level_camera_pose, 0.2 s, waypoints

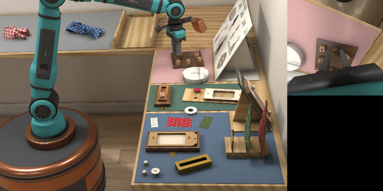R 76 1006 1987, -1 100 0, -45 0 89, 29. Camera 1862, -4 53 85, 100 8 0
R519751747499600500455500589029

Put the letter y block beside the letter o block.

R519754747500600500456500590029
